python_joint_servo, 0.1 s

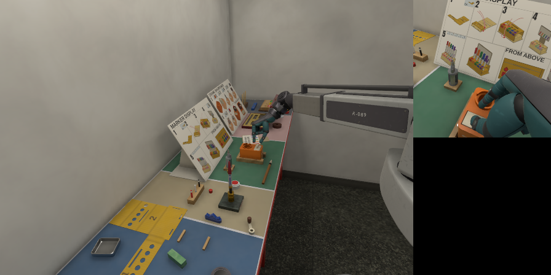R joints 56 80 155 45 -79 -51, 517 -417 907, 2 47 -88, 100 -7 -2, 0, tips 16 37 122, 15 69 123, 6 35 77, -7 29 66, -17 31 57. Torso joints 691. Base. Camera 397 574 1413, 33 -84 -43, -94 -32 -9
arm.servo_j([0.971, 1.393, 0.155, 0.785, -1.372, -0.887])
arm.gripper.move(0.000)
arm.move_thumb(0.016, 0.037, 0.122)
arm.move_index(0.015, 0.069, 0.123)
arm.move_middle(0.006, 0.035, 0.077)
arm.move_ring(-0.007, 0.029, 0.066)
arm.move_little(-0.017, 0.031, 0.057)
torso.move(0.691)
base.move(0.000, 0.000, 0.000)

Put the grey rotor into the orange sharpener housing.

arm.servo_j([0.936, 1.476, 0.143, 0.776, -1.402, -0.799])
arm.gripper.move(0.012)
arm.move_thumb(0.016, 0.027, 0.122)
arm.move_index(0.015, 0.072, 0.123)
arm.move_middle(0.006, 0.036, 0.083)
arm.move_ring(-0.008, 0.030, 0.075)
arm.move_little(-0.018, 0.032, 0.067)
